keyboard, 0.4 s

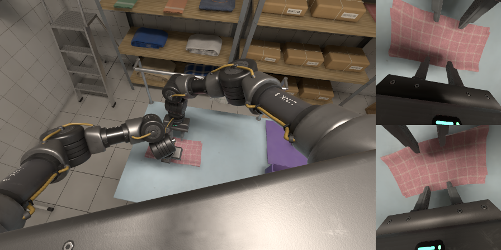R -54 743 364, -4 98 -21, -98 0 20, 41. L -75 742 270, 5 98 20, 98 -1 -19, 41. Base. Head -12 60. Camera 796, 0 87 50, 100 0 0

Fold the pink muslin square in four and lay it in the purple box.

R> a1 f10 w1 q1 L> d1 f11 s1
